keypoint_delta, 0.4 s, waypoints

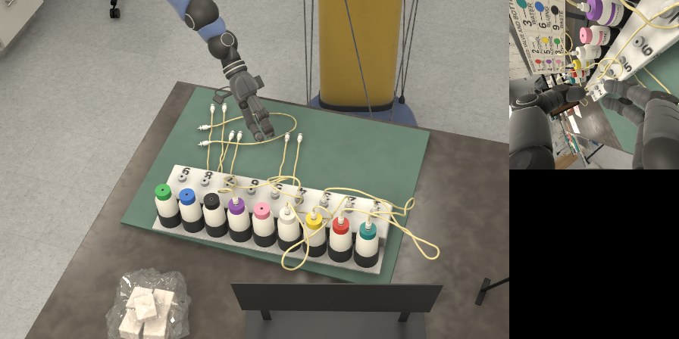R -74 1325 1211, 39 59 -70, -16 80 58, 26, tips 0 -25 158, 15 24 160, -15 24 160. Base. Camera 1548, -6 77 64, 100 8 0

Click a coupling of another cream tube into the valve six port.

R443484531477556532520519548i500500500m500500500 B500500500
